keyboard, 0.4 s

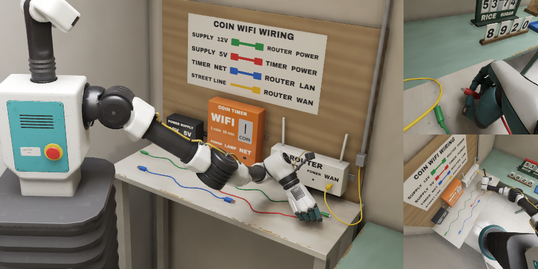R 404 943 1438, 52 85 10, 18 0 -98, 2, tips 18 34 106, 18 58 107, 7 44 65, -10 41 58, -21 41 53. Base. Camera 969, 1 41 91, 100 -2 0

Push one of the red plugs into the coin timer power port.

> a40 r51 w61 q7 x2 thumb 1 1 0 index 1 -1 0 ring 0 2 -2 little 0 1 -1
